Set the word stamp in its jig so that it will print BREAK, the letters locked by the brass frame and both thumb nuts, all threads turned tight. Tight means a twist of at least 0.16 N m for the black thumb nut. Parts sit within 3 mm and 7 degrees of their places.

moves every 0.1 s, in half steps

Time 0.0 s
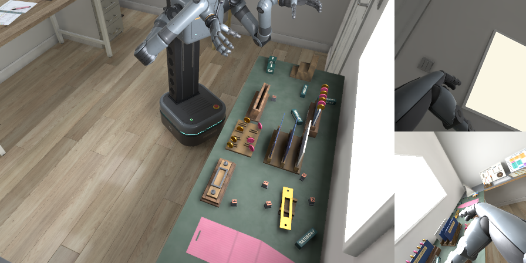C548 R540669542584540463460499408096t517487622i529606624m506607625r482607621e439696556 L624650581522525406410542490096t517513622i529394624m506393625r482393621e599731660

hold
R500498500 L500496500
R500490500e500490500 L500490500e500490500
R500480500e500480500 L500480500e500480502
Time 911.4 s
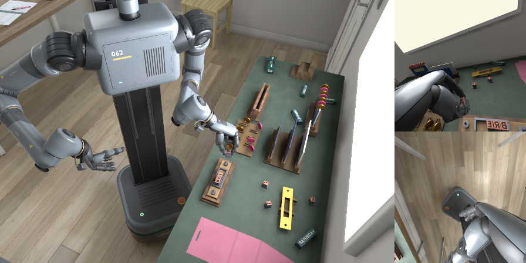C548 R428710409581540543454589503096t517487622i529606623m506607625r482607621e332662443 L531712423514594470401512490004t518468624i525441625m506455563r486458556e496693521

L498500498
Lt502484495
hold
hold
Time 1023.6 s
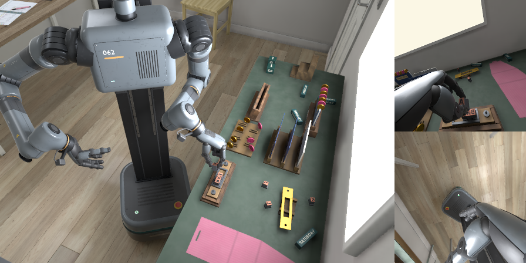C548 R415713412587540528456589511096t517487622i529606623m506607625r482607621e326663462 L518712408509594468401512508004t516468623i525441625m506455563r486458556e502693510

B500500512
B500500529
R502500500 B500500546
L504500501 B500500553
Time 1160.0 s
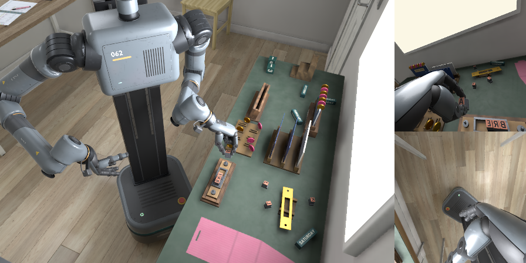C548 R431716408581540543455589503096t517487622i529606623m506607625r482607621e334665440 L530712422515594470401512490003t516467623i525440625m506455563r486458556e497694520

hold
hold
L506498509500496500500
L513496520500494502500
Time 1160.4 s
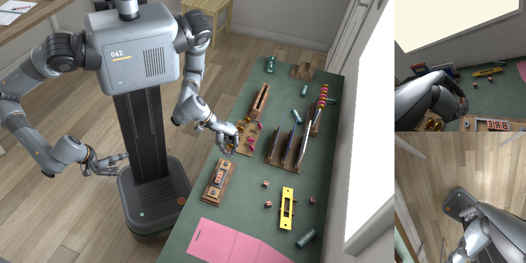C548 R431716408581540543455589503096t517487622i529606623m506607625r482607621e334665440 L531711423515594471401512489003t516467623i525440625m506455563r486458556e497694521

L516500525500492500500
L516504523500492498500
L509502514
hold
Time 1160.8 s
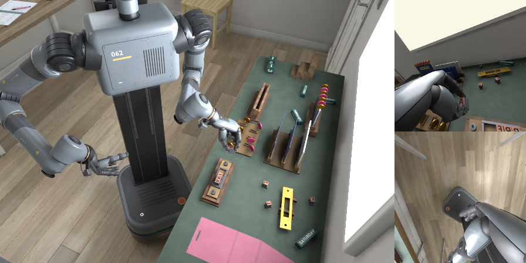C548 R431716408581540543455589503096t517487622i529606623m506607625r482607621e334665440 L534712428516594471402512485003t516467623i525440625m506455563r486458556e496692524

hold
hold
B500500495
B500500481
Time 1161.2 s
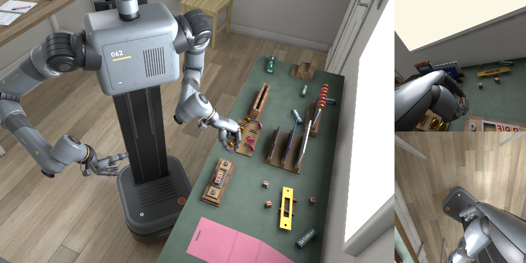C548 R430716408581540543455589503096t517487622i529606623m506607625r482607621e334665441 L533712427516594471402512486003t516467623i525440625m506455563r486458556e496692524

B500500462
R498500500 L498500498 B500500449
Lt505484495i499516493 B500500449
R498500500 B500500460
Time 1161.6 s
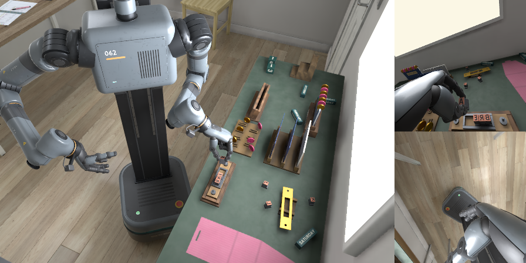C548 R419716410587540531456589510096t517487622i529606623m506607625r482607621e329665455 L524712414512594469401513500003t516468623i525441625m506455563r486458556e501692516

B500500479
L502500502
R504500499
hold
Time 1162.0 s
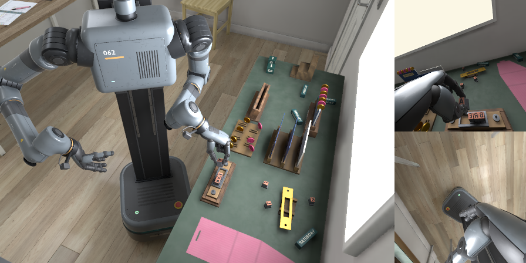C548 R418716411587540529456589511096t517487622i529606623m506607625r482607621e328665460 L522712412511594469401512502003t517468623i525441625m506455563r486458556e502692514

hold
hold
hold
L500500498
L492498492500504500500
